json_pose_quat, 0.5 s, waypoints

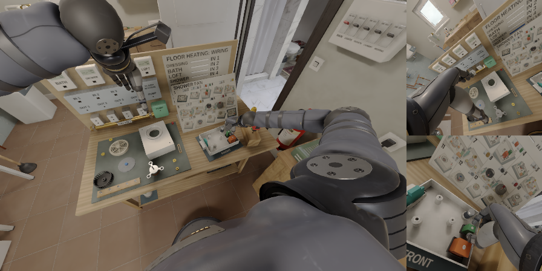R 519 -419 62, -1 0 -100, 100 -2 -1, 14, tips 15 27 124, 16 68 126, 6 43 74, -10 40 65, -21 39 59. L 514 -22 460, 0 0 -100, -100 0 0, 96, tips 15 12 123, 21 -106 124, 4 -106 125, -13 -107 122, -28 -104 102. Base. Head -27 53. Camera 117 -34 714, 54 -28 -79, -45 -89 0
{"right": {"position": [0.519, -0.419, 0.062], "rotation": [0.003, -0.713, -0.701, 0.001], "gripper": 0.014, "thumb": [0.015, 0.027, 0.124], "index": [0.016, 0.068, 0.126], "middle": [0.006, 0.043, 0.074], "ring": [-0.010, 0.040, 0.065], "little": [-0.021, 0.039, 0.059]}, "left": {"position": [0.514, -0.022, 0.460], "rotation": [0.000, 0.707, -0.707, 0.000], "gripper": 0.096, "thumb": [0.015, 0.012, 0.123], "index": [0.021, -0.106, 0.124], "middle": [0.004, -0.106, 0.125], "ring": [-0.013, -0.107, 0.122], "little": [-0.028, -0.104, 0.102]}, "base": [0.000, 0.000, 0.000], "head": [-0.472, 0.917]}

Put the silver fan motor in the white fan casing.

{"right": {"position": [0.517, -0.389, 0.118], "rotation": [0.005, -0.704, -0.710, -0.001], "gripper": 0.023, "thumb": [0.015, 0.018, 0.124], "index": [0.015, 0.076, 0.125], "ring": [-0.010, 0.041, 0.066], "little": [-0.021, 0.038, 0.059]}}
